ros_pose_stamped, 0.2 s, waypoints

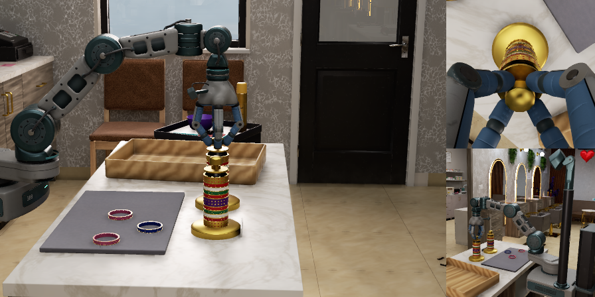R 679 37 1070, 0 0 -100, -22 97 0, 25, tips 0 -22 158, 21 0 157, 0 23 157, -23 0 157. Base. Camera 983 -1840 1494, -15 96 -23, 99 15 0
pose: {position: {x: 0.6791, y: 0.0368, z: 1.0702}, orientation: {x: 0.112, y: -0.994, z: 0.000, w: 0.001}}
gripper: {position: 0.0255}
thumb: {thumb_x: 0.0000, thumb_y: -0.0219, thumb_z: 0.1575}
index: {index_x: 0.0212, index_y: 0.0000, index_z: 0.1573}
middle: {middle_x: 0.0000, middle_y: 0.0226, middle_z: 0.1568}
ring: {ring_x: -0.0234, ring_y: 0.0000, ring_z: 0.1567}
base: {forward: 0.0000, left: 0.0000, turn_left: 0.000}

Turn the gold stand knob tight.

pose: {position: {x: 0.6792, y: 0.0369, z: 1.0691}, orientation: {x: -0.136, y: -0.991, z: 0.000, w: 0.001}}
gripper: {position: 0.0111}
thumb: {thumb_x: 0.0000, thumb_y: -0.0058, thumb_z: 0.1499}
index: {index_x: -0.0010, index_y: 0.0000, index_z: 0.1456}
middle: {middle_x: 0.0000, middle_y: 0.0022, middle_z: 0.1462}
ring: {ring_x: -0.0023, ring_y: 0.0000, ring_z: 0.1462}
